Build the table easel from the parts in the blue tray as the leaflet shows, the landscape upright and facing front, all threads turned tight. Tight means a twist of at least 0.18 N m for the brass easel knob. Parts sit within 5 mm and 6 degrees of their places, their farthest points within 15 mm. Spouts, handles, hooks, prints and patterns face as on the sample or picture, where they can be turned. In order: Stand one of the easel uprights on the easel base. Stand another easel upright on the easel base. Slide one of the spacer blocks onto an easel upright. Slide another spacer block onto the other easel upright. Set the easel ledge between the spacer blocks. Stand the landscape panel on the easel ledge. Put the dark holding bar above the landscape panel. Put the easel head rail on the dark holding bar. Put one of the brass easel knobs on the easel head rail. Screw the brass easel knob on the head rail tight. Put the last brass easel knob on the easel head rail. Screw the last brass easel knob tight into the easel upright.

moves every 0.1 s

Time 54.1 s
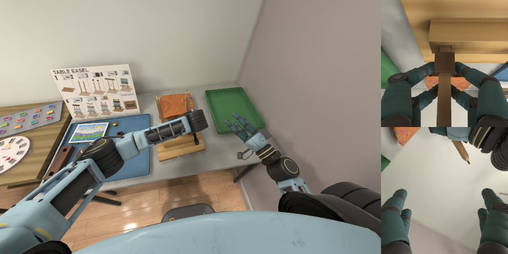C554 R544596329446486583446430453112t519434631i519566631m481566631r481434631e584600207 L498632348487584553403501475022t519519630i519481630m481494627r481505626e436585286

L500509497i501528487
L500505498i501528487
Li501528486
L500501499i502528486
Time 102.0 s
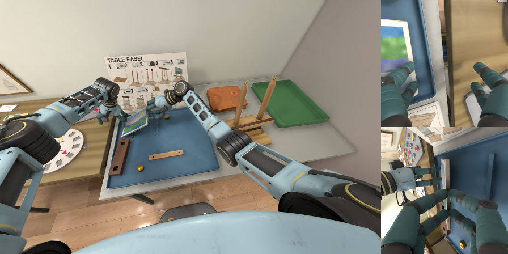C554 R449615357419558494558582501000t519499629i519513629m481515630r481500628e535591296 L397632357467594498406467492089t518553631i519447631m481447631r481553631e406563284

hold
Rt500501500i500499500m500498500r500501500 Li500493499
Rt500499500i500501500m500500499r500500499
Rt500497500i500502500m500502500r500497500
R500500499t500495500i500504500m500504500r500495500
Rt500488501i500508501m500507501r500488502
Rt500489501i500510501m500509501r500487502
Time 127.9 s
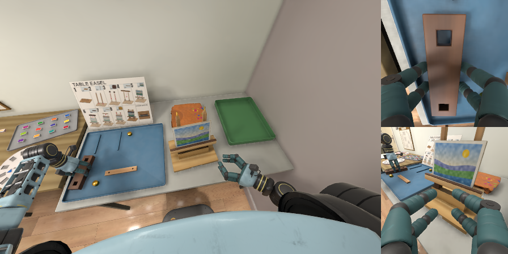C554 R535631301422521559561500579022t519481631i519519631m481519631r481481631e564597196 L358667302500600500600500503043t519529631i519470631m481470631r481529631e389595235

Lt500467486i500548475m500548475r500454475
hold
Lm500547475
Li500548474
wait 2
L501496500
L501492500500499500500
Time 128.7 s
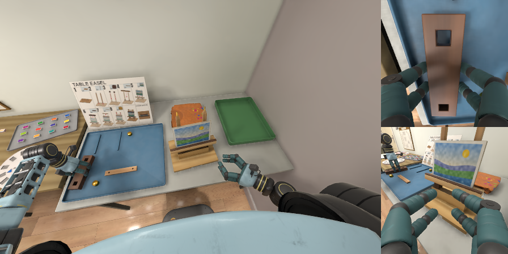C554 R535631301422521559561500579022t519481631i519519631m481519631r481481631e564597196 L358667303500600500600500503041t519528630i519470631m481470631r481528631e389595235

L501482499
L501472499
L501460499
L501454499
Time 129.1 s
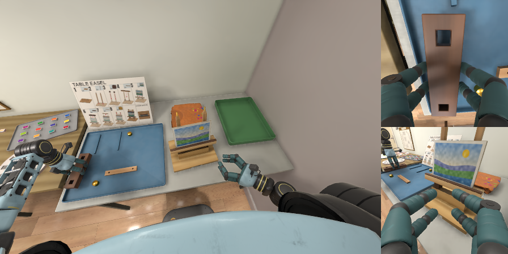C554 R535631301422521559561500579022t519481631i519519631m481519631r481481631e564597196 L358658303500600500600500504041t519528630i519470631m481470631r481528631e387592232

L501457499500500500500
L501466499
L501480500
hold
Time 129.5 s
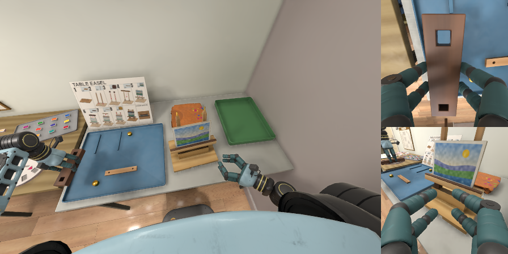C554 R535631301422521559561500579022t519481631i519519631m481519631r481481631e564597196 L358646302500600500600500504041t519528630i519470631m481470631r481528631e384589230

L501497500
hold
hold
B500500497
B500501488
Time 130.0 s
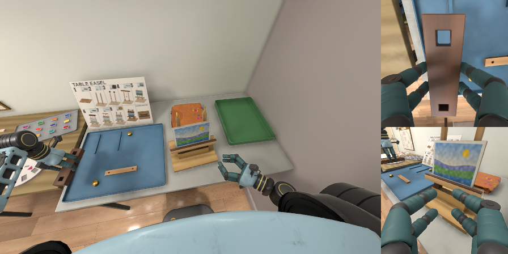C554 R535631301422521559561500579022t519481631i519519631m481519631r481481631e564597196 L358646303500600500600500504041t519528630i519470631m481470631r481528631e384589231

B499503475
B499504461
B499505450
B499506440
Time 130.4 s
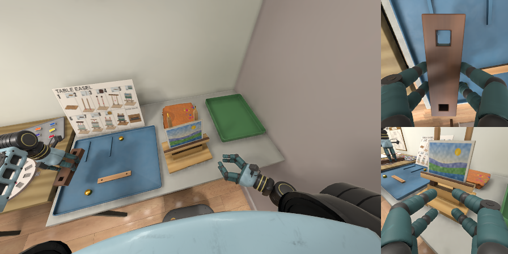C554 R535631301422521559561500579022t519481631i519519631m481519631r481481631e564597196 L358646303500600500600500504041t519528630i519470631m481470631r481528631e384589231

B499507432
B499508427
B499508425
B499508424
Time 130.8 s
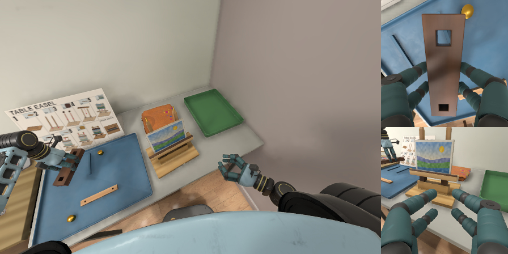C554 R535631301422521559561500579022t519481631i519519631m481519631r481481631e564597196 L358646303500600500600500504041t519528630i519470631m481470631r481528631e384589231

B499508426
B499507431
B499506438
B499506447
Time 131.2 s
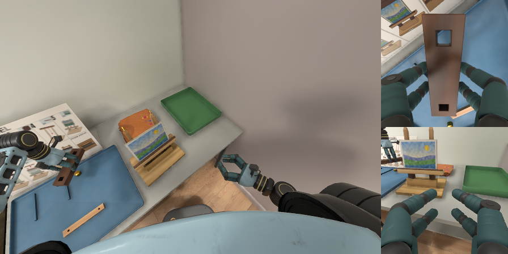C554 R535631301422521559561500579022t519481631i519519631m481519631r481481631e564597196 L358646303500600500600500504041t519528630i519470631m481470631r481528631e384589231

B499505459
B500503471
B500501485
hold
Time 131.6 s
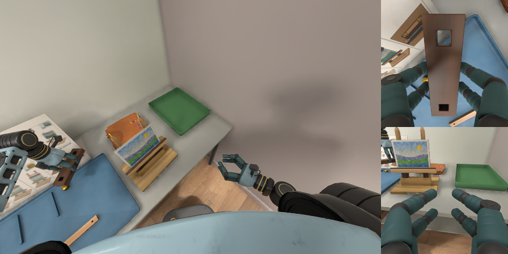C554 R535631301422521560561500579022t519481631i519519631m481519631r481481631e564597196 L358646303500600500600500504041t519528630i519470631m481470631r481528631e384589231

hold
hold
hold
hold
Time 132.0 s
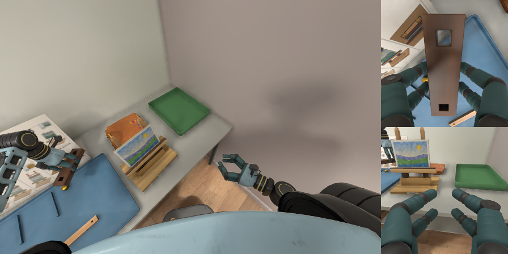C554 R535631301422521559561500579022t519481631i519519631m481519631r481481631e564597196 L358646303500600500600500504041t519528630i519470631m481470631r481528631e384589231

hold
L506499504502502504500
L512499510505504508500
L520499519509510514500
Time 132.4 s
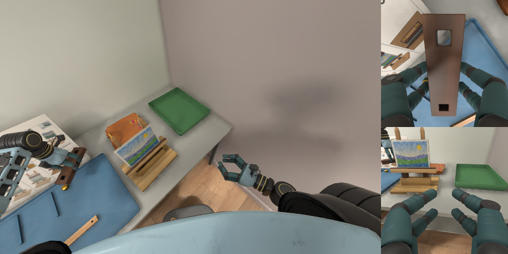C554 R535631301422521559561500579022t519481631i519519631m481519631r481481631e564597196 L360646305494600503600506501041t519528630i519470631m481470631r481528631e384589230

L527499527514515518500
L530499533518522520500
L531498535521527520500
L530498534521532519500
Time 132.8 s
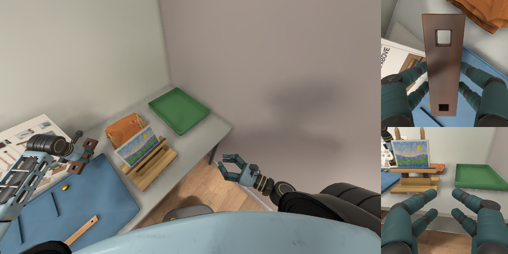C554 R535631301422521559561500579022t519481631i519519631m481519631r481481631e564597196 L369646317475593528593531479041t519528630i519470631m481470631r481528631e385591226

L528498532521535519500
L526499529519538519500
L525500527518540520500
L523500523516542521500
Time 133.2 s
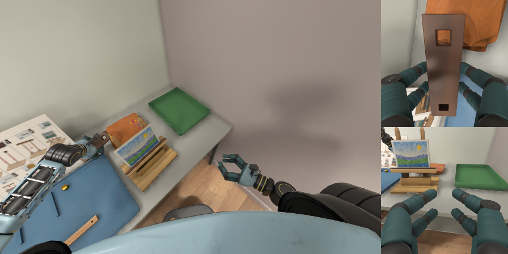C554 R535631301422521559561500579022t519481631i519519631m481519631r481481631e564597196 L378645328476577559566558452041t519528630i519470631m481470631r481528631e386591221

L521501520515542522500
L519501516515542524500e490484496
L517501514515541525500
L514499511515541527500
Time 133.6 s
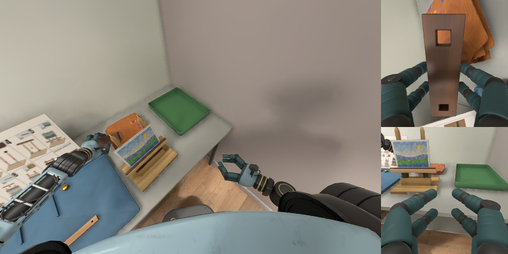C554 R535631301422521559561500579022t519481631i519519631m481519631r481481631e564597196 L385646335492559580518580443041t519528630i519470631m481470631r481528631e383587219

L512497510515541527500
L510492509516541527500
L509488508516540526500
L509482508516540525500
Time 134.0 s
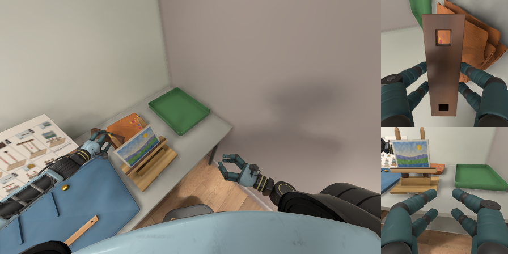C554 R535631301422521559561500579022t519481631i519519631m481519631r481481631e564597196 L390643338517544588467587463041t519528630i519470631m481470631r481528631e379580223

L510477508515540523500t500470488m500547474
L512471509512541521500
L515466508509541519500
L518462508505540519500
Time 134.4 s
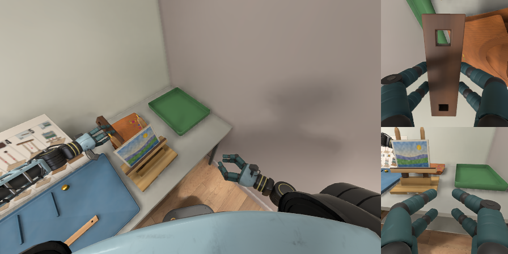C554 R535631301422521560561500579022t519481631i519519631m481519631r481481631e564597196 L396633341549539578437578500041t519528630i519470631m481470631r481528631e376573232

L520459507501539518500
L522455506496537519500
L522452505491534521500
L521448505488530524500
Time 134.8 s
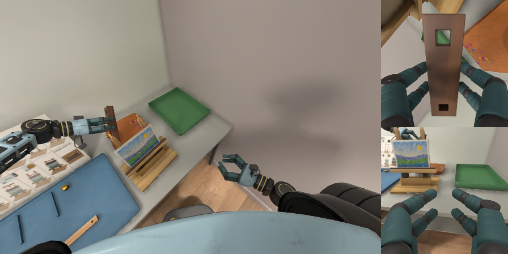C554 R535631301422521560561500579022t519481631i519519631m481519631r481481631e564597196 L405618343567556549427563528041t519528630i519470631m481470631r481528631e376567241

L522445504487526526500
L523442501486522528500
L526441497486520530500
L532442490487519531500
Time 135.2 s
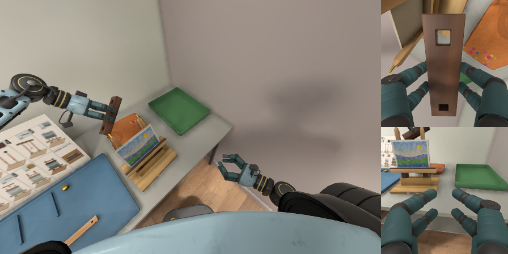C554 R535631300422521560561500579022t519481631i519519631m481519631r481481631e564597196 L413600342553582520419543540041t519528630i519470631m481470631r481528631e378559253

L538445483487519531500
L544455474487520528500
L547466468486522524500
L542482468487520518500
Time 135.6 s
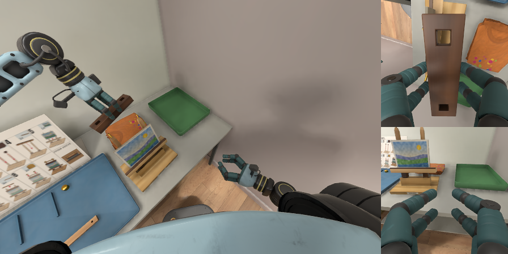C554 R534631300422521560561500579022t519481631i519519631m481519631r481481631e563597196 L427586332526597496420523555041t519528630i519470631m481470631r481528631e383550264

L533496472489516512500
L521505481493510506500
L511508489
L505506495
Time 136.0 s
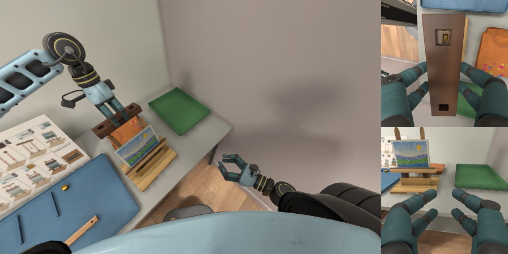C554 R534631300422521559561500579022t519481631i519519631m481519631r481481631e563596196 L434588326517598486425521563041t519528630i519470631m481470631r481528631e386549269

hold
hold
hold
L501501500
L501503500500501499500
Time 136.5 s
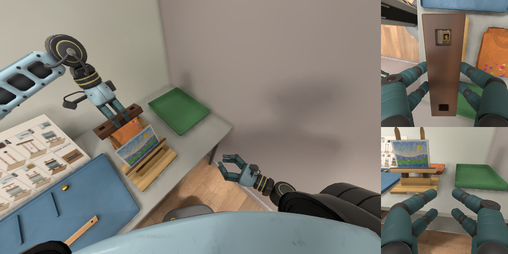C554 R535631300422521559561500579022t519481631i519519631m481519631r481481631e563597196 L434588326517598486425522563041t519528630i519470631m481470631r481528631e386549269

L501508500
L501511500
L502514499
L503516498
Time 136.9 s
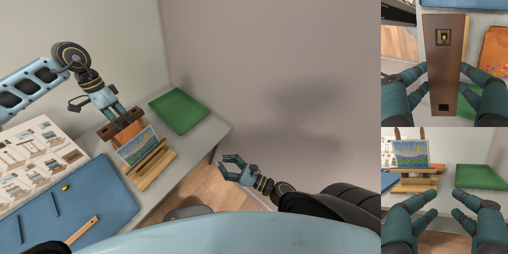C554 R535631300422521559561500579022t519481631i519519631m481519631r481481631e563596196 L434593326518597486426523563041t519528630i519470631m481470631r481528631e386551269

L504517497500500500500
L504518496
L504519495
L504520494
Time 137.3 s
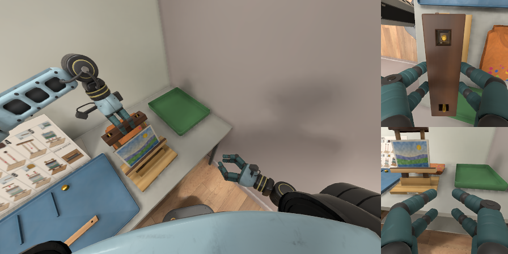C554 R535631300422521559561500579022t519481631i519519631m481519631r481481631e563597196 L436599325518597485426523563041t519528630i519470631m481470631r481528631e386553269

L505521493
L505520493
L505517493
L504514494
